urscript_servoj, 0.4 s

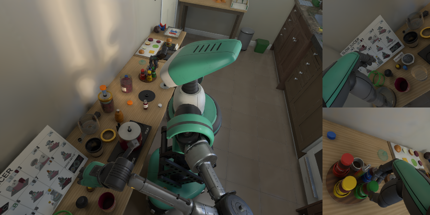R joints 108 134 -110 117 53 -55 43, 247 -632 98, 0 0 -100, 65 -76 0, 23, tips 15 27 124, 24 65 126, 7 65 125, -10 43 56, -22 42 51. L joints 78 115 -46 123 116 -71 -5, 345 391 355, 0 0 -100, -94 34 0, 96, tips 15 12 123, 21 -106 124, 4 -106 125, -13 -107 122, -28 -104 102. Torso joints 265. Base. Camera 165 607 996, 0 -66 -75, -100 -6 6
servoj([1.8894, 2.3461, -1.9246, 2.0429, 0.9169, -0.9563, 0.7591]) # right
rq_move(194) # right
set_thumb([0.015, 0.027, 0.124]) # right
set_index([0.024, 0.065, 0.126]) # right
set_middle([0.007, 0.065, 0.125]) # right
set_ring([-0.010, 0.043, 0.056]) # right
set_little([-0.022, 0.042, 0.051]) # right
servoj([1.3594, 2.0038, -0.7977, 2.1525, 2.0165, -1.2479, -0.0817]) # left
rq_move(0) # left
set_thumb([0.015, 0.012, 0.123]) # left
set_index([0.021, -0.106, 0.124]) # left
set_middle([0.004, -0.106, 0.125]) # left
set_ring([-0.013, -0.107, 0.122]) # left
set_little([-0.028, -0.104, 0.102]) # left
set_torso([0.265])
set_base([0.000, 0.000, 0.0000])

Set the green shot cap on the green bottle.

rq_move(174) # right
set_thumb([0.015, 0.023, 0.124]) # right
set_index([0.024, 0.068, 0.126]) # right
set_middle([0.007, 0.068, 0.125]) # right
set_middle([0.004, -0.106, 0.126]) # left
set_base([0.000, 0.000, -0.0001])
